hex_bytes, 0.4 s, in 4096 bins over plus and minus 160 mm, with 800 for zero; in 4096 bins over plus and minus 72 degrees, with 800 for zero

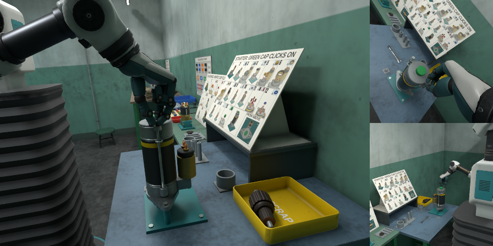R -70 109 466, 0 100 -1, 78 1 62, 0, tips 15 39 124, 24 55 126, 6 53 124, -10 40 59, -21 40 53. Base. Camera 361, -2 25 97, 100 7 0

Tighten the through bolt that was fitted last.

8118037FE7FF801C1BFFF8008008008017F27F58008008007FA80B7F27FC80B7F3800800800
